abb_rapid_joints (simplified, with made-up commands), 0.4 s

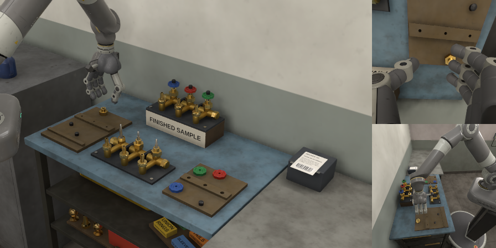R joints -23 40 29 100 -36 54 -85, 446 409 128, -4 3 -100, -67 74 5, 53, tips 0 -39 176, 30 37 178, 0 37 178, -30 37 178. Torso joints 809. Base. Camera 324 -1283 917, 22 85 -48, 97 -24 2
MoveAbsJ [-23.2,40.2,29.1,99.7,-35.9,53.7,-84.9], v10, fine, tool0;
g_MoveTo 53.4;
Set_thumb [0.0,-39.3,176.0];
Set_index [30.3,37.0,178.0];
Set_middle [0.0,37.4,178.5];
Set_ring [-30.3,37.2,177.9];
Set_torso [809.2];
Set_base [0.0,0.0,0.0];

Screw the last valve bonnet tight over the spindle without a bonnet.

MoveAbsJ [-32.0,48.8,27.0,90.7,-41.5,55.1,-84.8], v200, fine, tool0;
g_MoveTo 53.7;
Set_thumb [0.0,-39.7,176.0];
Set_index [30.3,37.2,177.9];
Set_middle [0.0,37.5,178.4];
Set_ring [-30.3,36.8,178.2];
Set_base [-0.1,0.0,0.0];
